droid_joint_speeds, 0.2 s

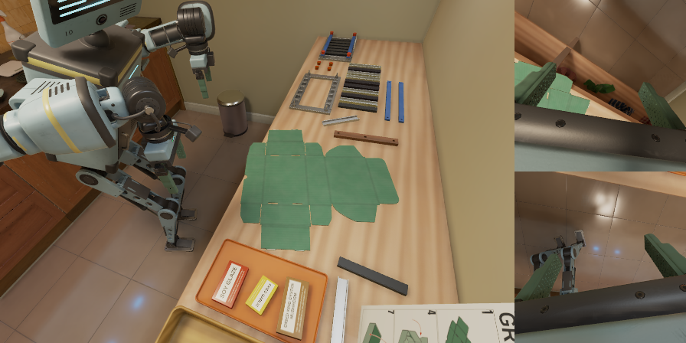R joints 19 116 17 114 117 -86 29, 394 -423 223, 0 0 -100, 0 -100 0, 110. L joints 125 7 -73 92 -80 107 -92, 432 -25 236, 0 0 -100, 0 100 0, 110. Torso joints 407. Base. Camera 619 -847 677, -3 66 -75, 100 -3 -7

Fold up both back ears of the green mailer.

[-0.03, 0.00, 0.00, -0.03, 0.00, 0.01, -0.03, 0.00, 0.00, -0.03, -0.01, -0.05, -0.01, 0.00, -0.02, 0.00, 0.000, 0.018, -0.008, -0.01]
